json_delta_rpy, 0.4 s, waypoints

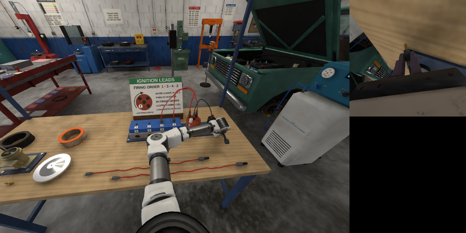R 829 -355 45, 48 -35 -80, -22 84 -50, 15. Base. Camera 257 -3 654, 79 -3 -62, -4 -100 0

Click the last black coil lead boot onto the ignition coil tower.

{"arm": {"position": {"x": 5.6, "y": 23.8, "z": 140.2}, "rotation": {"roll": 18.1, "pitch": -16.4, "yaw": -9.2}, "grip": 0.00}, "base": {"forward": 0.0, "left": -0.1, "turn_left": 0.0}}
